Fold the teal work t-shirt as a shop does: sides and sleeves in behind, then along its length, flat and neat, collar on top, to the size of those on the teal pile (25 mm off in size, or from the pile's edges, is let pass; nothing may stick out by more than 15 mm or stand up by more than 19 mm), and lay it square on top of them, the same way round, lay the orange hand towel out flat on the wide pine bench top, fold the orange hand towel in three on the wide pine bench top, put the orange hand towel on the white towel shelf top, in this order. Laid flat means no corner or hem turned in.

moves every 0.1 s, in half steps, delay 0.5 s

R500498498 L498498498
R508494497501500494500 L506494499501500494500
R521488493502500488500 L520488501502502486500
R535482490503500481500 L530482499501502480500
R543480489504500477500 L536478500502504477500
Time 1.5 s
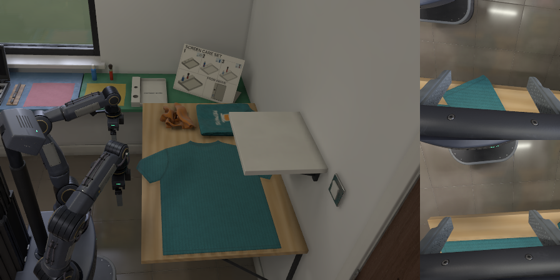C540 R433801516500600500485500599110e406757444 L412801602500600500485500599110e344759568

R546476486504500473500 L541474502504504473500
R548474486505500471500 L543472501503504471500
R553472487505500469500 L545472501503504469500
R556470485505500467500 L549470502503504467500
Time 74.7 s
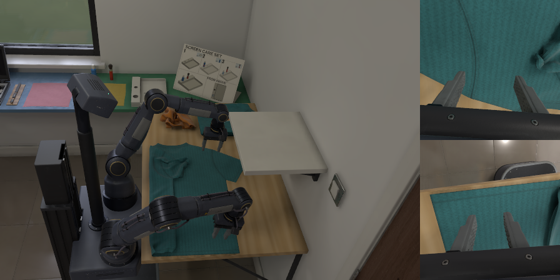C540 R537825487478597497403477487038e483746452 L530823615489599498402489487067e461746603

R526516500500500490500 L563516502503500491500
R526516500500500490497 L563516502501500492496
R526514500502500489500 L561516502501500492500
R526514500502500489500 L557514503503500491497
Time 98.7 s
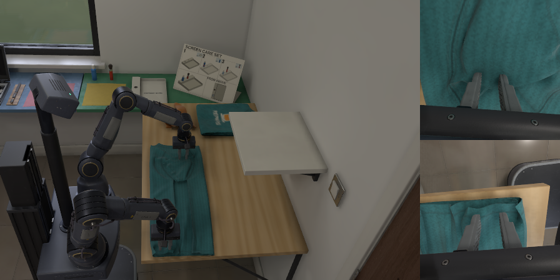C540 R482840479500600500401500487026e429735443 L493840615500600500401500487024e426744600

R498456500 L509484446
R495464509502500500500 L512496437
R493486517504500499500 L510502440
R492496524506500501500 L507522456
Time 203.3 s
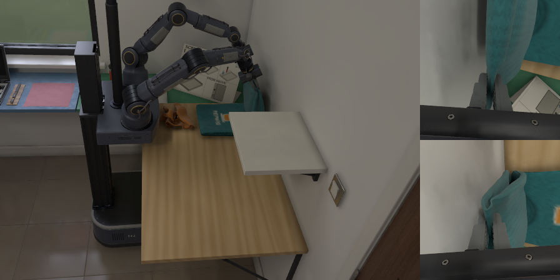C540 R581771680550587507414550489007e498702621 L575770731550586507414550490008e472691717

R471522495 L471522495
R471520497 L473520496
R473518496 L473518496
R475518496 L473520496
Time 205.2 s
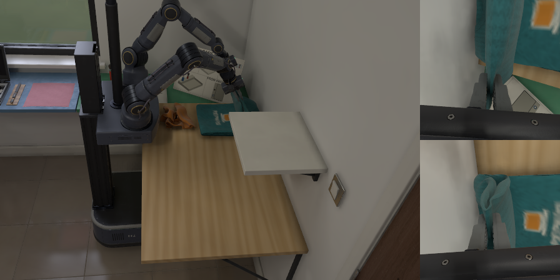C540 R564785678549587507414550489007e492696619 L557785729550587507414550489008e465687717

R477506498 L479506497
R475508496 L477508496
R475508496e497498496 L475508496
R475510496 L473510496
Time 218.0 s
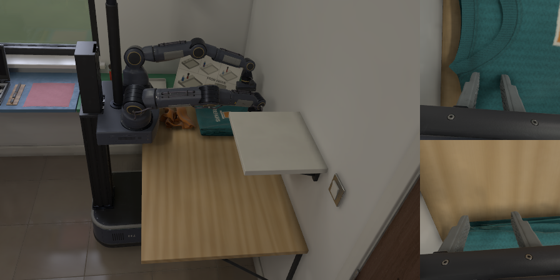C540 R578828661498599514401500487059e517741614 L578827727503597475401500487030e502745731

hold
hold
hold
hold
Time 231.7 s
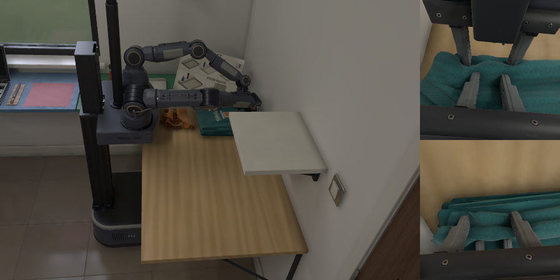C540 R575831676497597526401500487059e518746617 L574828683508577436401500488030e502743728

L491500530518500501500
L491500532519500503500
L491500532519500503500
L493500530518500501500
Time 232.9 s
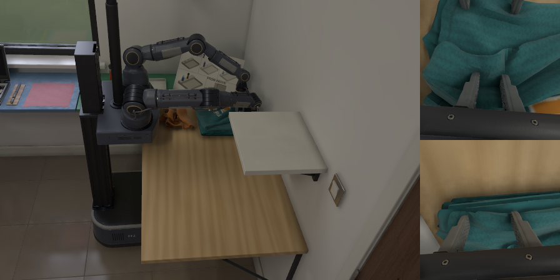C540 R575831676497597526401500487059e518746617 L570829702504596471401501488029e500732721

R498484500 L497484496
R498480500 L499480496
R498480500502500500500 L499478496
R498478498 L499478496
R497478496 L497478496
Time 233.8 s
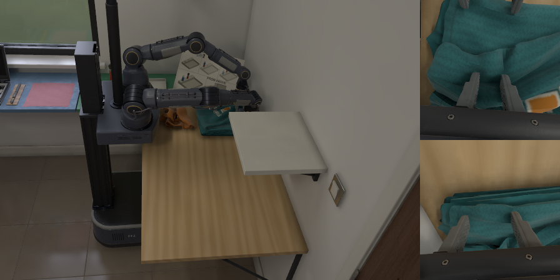C540 R575827676497596527401500487059e517742616 L570824702504596471401501488030e499729720

R499486492508528513500 L499476504
R500486490508530513500 L499474508502500500500
R500486488510530513497 L503472518
R500488486510530515496 L504474526502500502500
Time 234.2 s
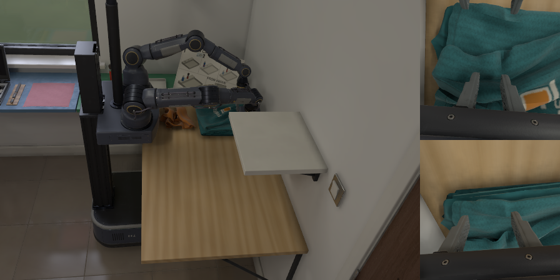C540 R575823675496596529400498491059e517741615 L570819701504596471401501488030e498727720

R502490486510530515500 L505480534
R504490487510530515500 L506488536
R502492488508532515500 L507496541
R501492492508532515497 L508502547502500500500
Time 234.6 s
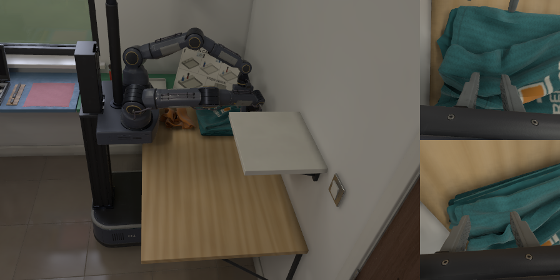C540 R576820673494593536402488513053e517741611 L571814703504596472401501488030e497724720

R501494496511532516500 L509506553
R502496500511530518500 L511510555
R500498502509526521500 L511514555
R499498504510524523497 L508516551502500500500
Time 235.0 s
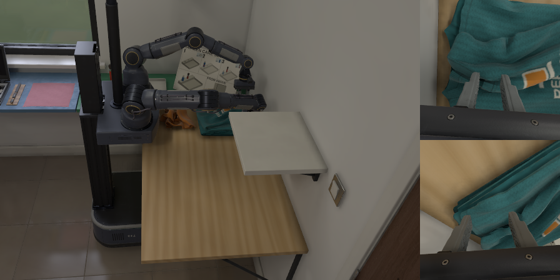C540 R577819670493589545409476534052e516741606 L573811711503596473401500488030e497726724

R499498504512524522500 L507514543
R497500505512524522500 L505516532
R497500507512524522500 L501516520
R499502508509524521500 L497516509
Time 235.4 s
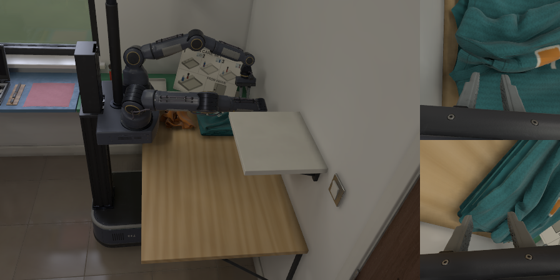C540 R578818670492585553423461551049e516743604 L575814722503596474401500488030e499732729

R499502506509522521500 L499518504
R501502506509522521496 L499520504
R501504508509520519500 L496520503
R498506511509520519495 L496520503
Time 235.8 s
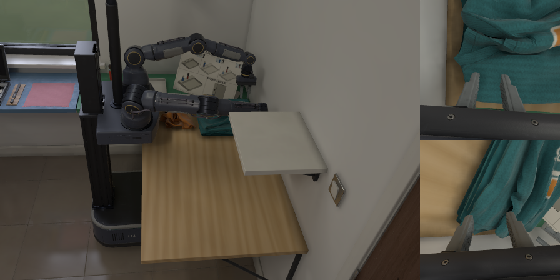C540 R578818671488578562442444559046e516747603 L577817730503597474401500488030e500739733

R500504510509520517500 L496522501
R500504510507518515500 L498520500
R500504510507516515500 L498518502
R500506510507516515500 L496520503
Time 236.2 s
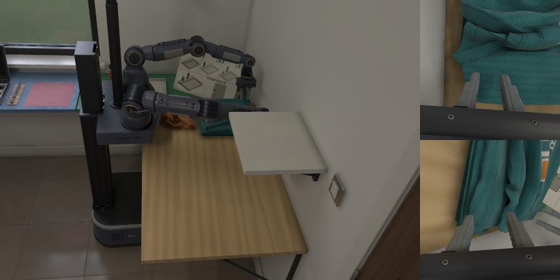C540 R578819672487571569462432563042e517752603 L577822731503597474401500488030e501742734

R500506510506514513500 L496520501
R497506509506512511500 L496516501
R497502505505508505500 L496508499
L496502499
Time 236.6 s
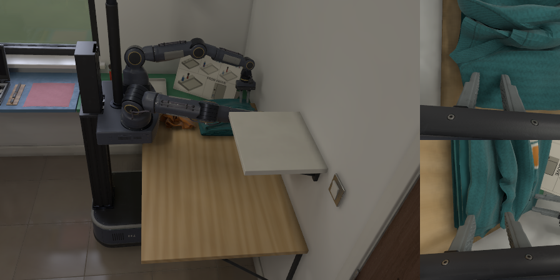C540 R579821675488566575480425563041e517755603 L578827731503597474401500488030e501746734

R498496500500500500500
hold
hold
hold
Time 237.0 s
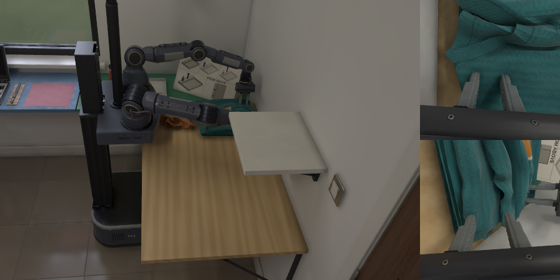C540 R579822676490561578492421561041e517757602 L577830731503597474401500488030e502748734

hold
R491500522500500500496
R487504543500500500493e503508516 Le500508500
R482510554e501512520
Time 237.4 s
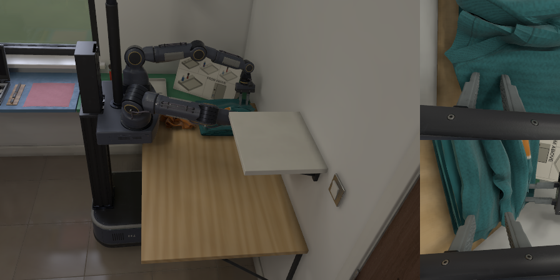C540 R579822676490561578492421561041e517757602 L577830731503597474401500488029e502748734

R482514552500500500491
R482514552500500500500
R487512547
R491508542
R492502538
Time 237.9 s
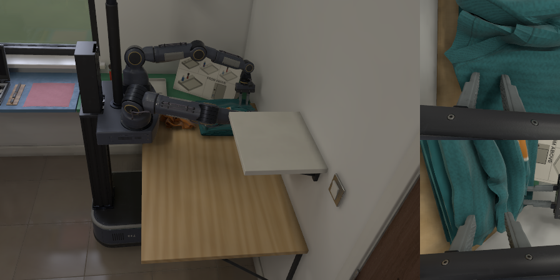C540 R577823683490561578492421561034e517758605 L577830731503597474401500488029e502748734

R493498532
R494498527500500500490
R496500515
R496502503500500500481
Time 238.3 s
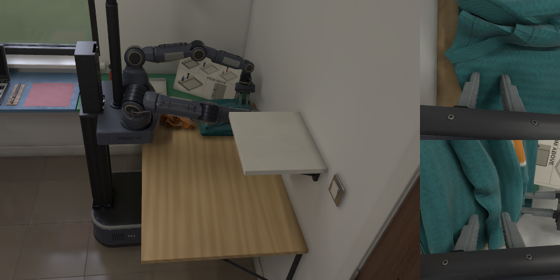C540 R574826694490561578492421561032e518760610 L577830731503597474401500488029e502748734

R497502496
R499502494500500500480
hold
R497500496
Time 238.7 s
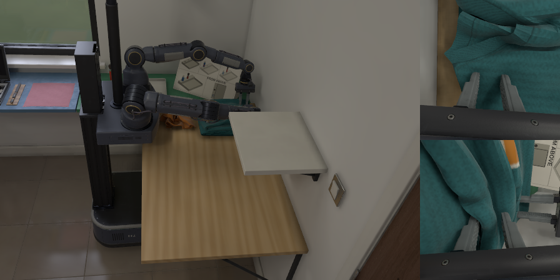C540 R574827700490562578492421561032e519760614 L577830731503597474401500488029e502748734

hold
hold
hold
R499490494504500499500
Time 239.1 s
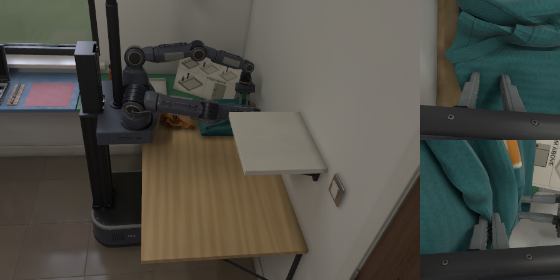C540 R574827699490562578492421561005e518761614 L577830731503597474401500488029e502748734

R502484486508500501500
R506482477510500500500
R507486470510500500500
R508488462508500501500
R509492458508500501500
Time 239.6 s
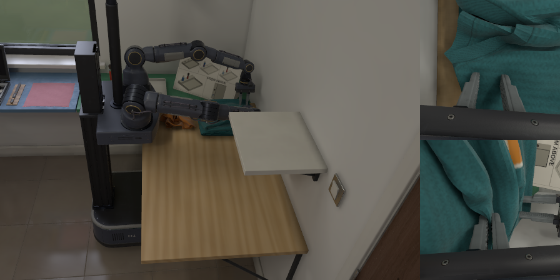C540 R574827698490561579492421560005e518761613 L577830731503597474401500488029e502748734

R509496458
R508502460
R508502464
R507504468
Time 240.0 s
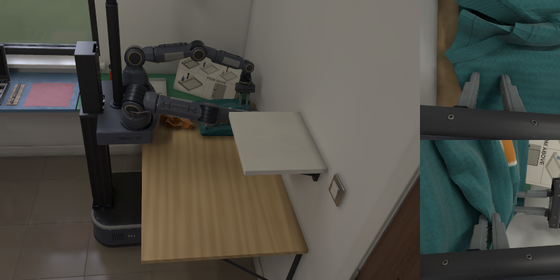C540 R576824692490555583493416555005e518762608 L577830731503597474401500488029e502748734

R503502481
hold
hold
hold
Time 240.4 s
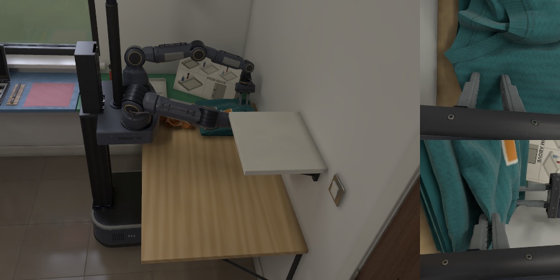C540 R579824683489553584493415553005e517764605 L577830731503597474401500488029e502748734

hold
R496498503500500500515
R496496503500500500521
R499494492498500500500
R500492478496500499525
R500490465492500499500
R499488466489498498504
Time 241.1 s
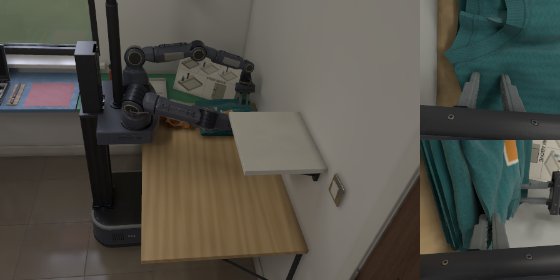C540 R579825681489553584493415553005e517765605 L577830731503597474401500488029e502748734

R496482478488490488500
R494480491487482480504
R494478499486478478500
R492480501486476478504
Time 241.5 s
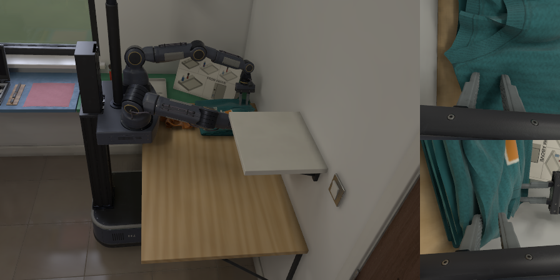C540 R580824678490555583493417555030e517762603 L577830731503597474401500488029e502748734

R494482501486476476500
R494484501486476476504
R492484503486476476500
R494486503486476478503
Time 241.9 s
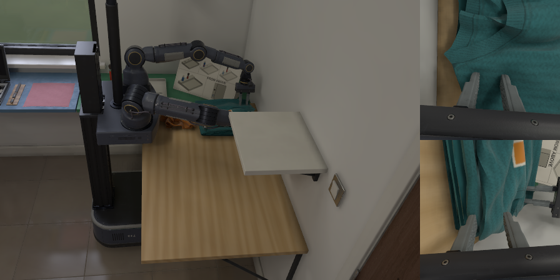C540 R579820674489564576480423561038e517755602 L577830731503597474401500488029e502748734

R494488503486476478500
R496490503486476476504
R497492505488476476500
R495494505488478478504
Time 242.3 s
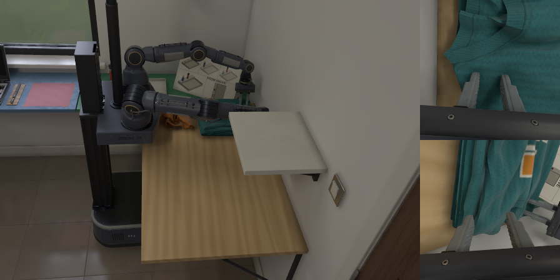C540 R578817674488573567455436562046e517748605 L577830731503597474401500488029e502748734

R495498505487476480500
R495498509487474482504e504498522
R496500511487472484500
R494500513488470486504
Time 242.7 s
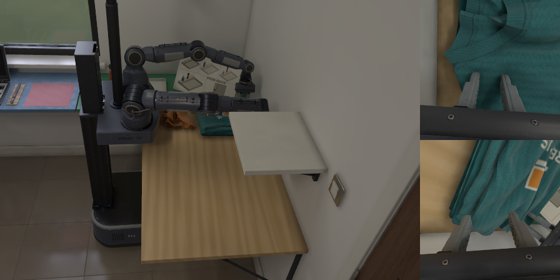C540 R578815675490582557434452558053e516743607 L577830731503597474401500488029e502748734

R493502517488470488500
R491504520488472488504
R492504524488472488500
R492502526488470488503
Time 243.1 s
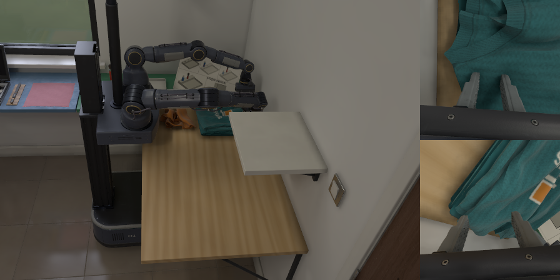C540 R578814676493588547418468547061e517740611 L577830731503597474401500488029e502748734

R492504528488470488500
R493506530488470488504
R491510532490470487500
R492510536490470485504
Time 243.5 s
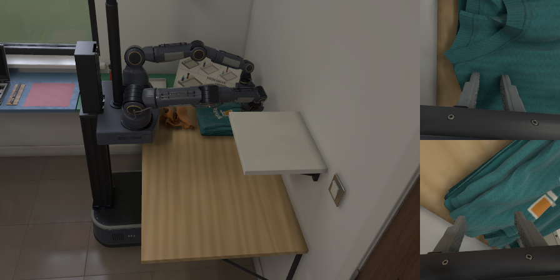C540 R577815680492593537407480530069e517740619 L577830731503597474401500488029e502748734

R492512536488472486500
R493514534488474488500
R495530521493484493500
R497546507
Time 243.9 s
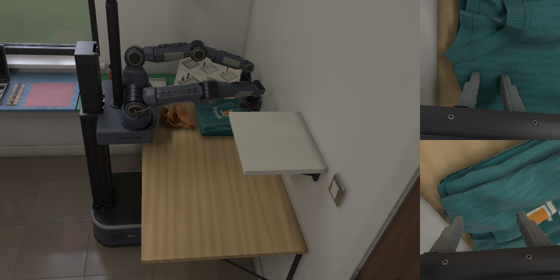C540 R575817687493596527401491508076e517741628 L577830731503597474401500488029e502748734

R497544496
R499528492
R498512488
R499502480
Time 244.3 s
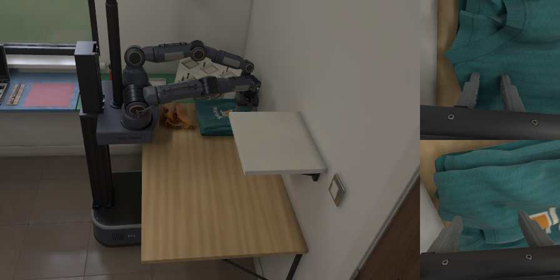C540 R574820694498598518401500488080e516743637 L577830731503597474401500488029e502748734

R502498473
R501500471
R499500472
R501498471
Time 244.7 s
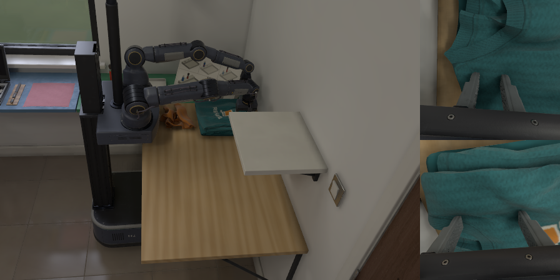C540 R574829694498599517401500487080e517747637 L577830731503597474401500488029e502748734

R501500471
R500498476
R501486482
R500472486
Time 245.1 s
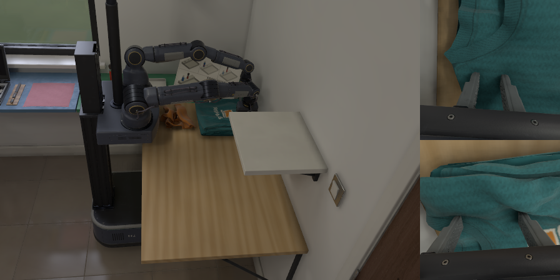C540 R575829689498598517401500488080e517745632 L577830731503597474401500488029e502748734

R499452484
R499438482
R498456486e498486486
hold
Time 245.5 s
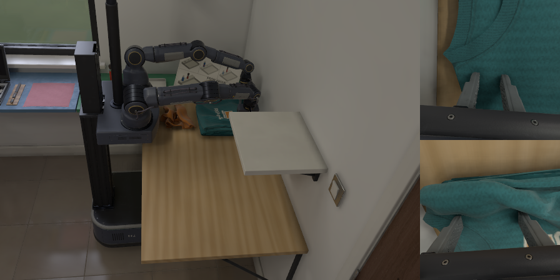C540 R576828683498598517401500488080e517743628 L577830731503597474401500488029e502748734

hold
hold
R474492490500500500494 L496482499
R446486478500500500487 L495464497
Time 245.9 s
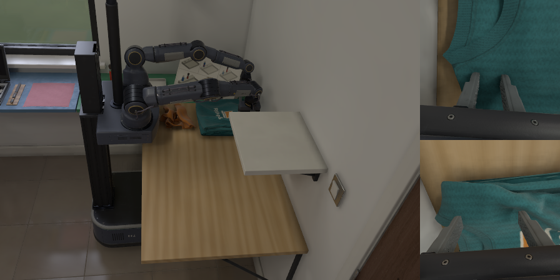C540 R576818680498598517401500488080e516737624 L577830731503597474401500488029e502748734

R430484471 L494450491
R425486472500500500484 L494442487
R421488474 L494430477
R419492477500500500492 L494422464
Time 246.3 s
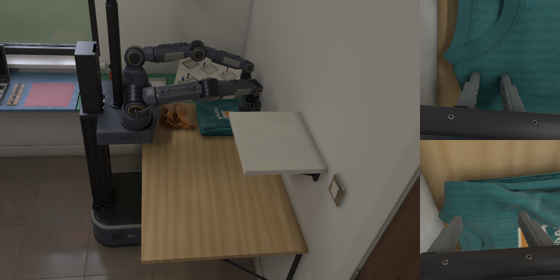C540 R575818679498598517401500488080e516736622 L577830731503597474401500488029e501747734

R422494482 L492426451
R427498487498500502492 L491442443
R430504493 L494464436
R435506498498500500494 L496484436
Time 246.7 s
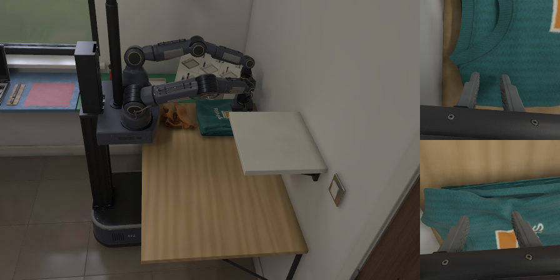C540 R561815674498599517401501488057e511722611 L577819729503597474401500488030e500737732

R442508503496500501500 L498492436
R448510506496498501495 L497494434
R457510509e499496508 L498496438
R467510507498500500500e501500508 L498498448
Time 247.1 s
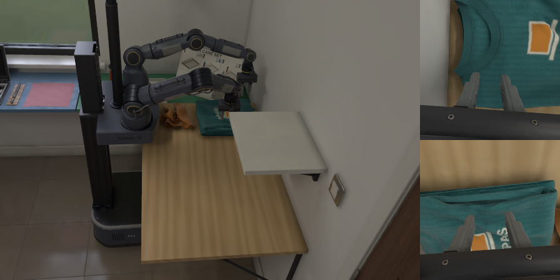C540 R544814670498599517401500488041e505714606 L576805718504597475401500488030e498728726

R481506505e503502508 L499498468
R492502503e502502502
hold
R498498500
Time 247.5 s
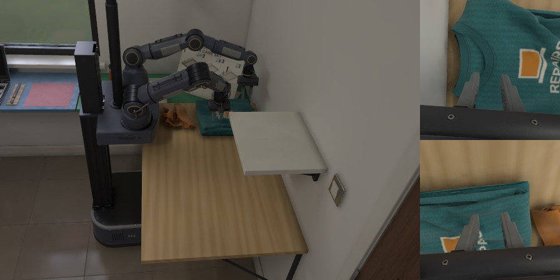C540 R532816671498599514401500487030e503710608 L576803704503597475401500488030e498727719

hold
hold
R503500506 L503520483501498494495
R508502513 L510540464502496488489
